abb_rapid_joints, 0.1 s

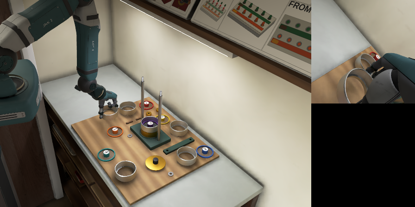R joints -30 61 126 -44 0, 419 225 68, 0 0 -100, 87 50 0, 55, tips 15 -1 126, 15 93 127, 6 44 68. Torso joints 876. Base. Camera 242 -935 928, 27 77 -57, 95 -31 3
MoveAbsJ [-29.9,60.7,126.1,-43.9,0.2], vmax, fine, tool0;
g_MoveTo 54.5;
Set_thumb [15.1,-0.8,125.6];
Set_index [15.2,93.4,126.6];
Set_middle [6.3,44.0,67.9];
Set_torso [876.1];
Set_base [0.0,0.0,0.0];

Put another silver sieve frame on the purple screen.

MoveAbsJ [-24.3,56.4,129.1,-42.6,0.5], vmax, fine, tool0;
g_MoveTo 39.0;
Set_thumb [15.1,12.2,126.6];
Set_index [15.2,81.4,127.6];
Set_middle [6.3,44.0,67.6];
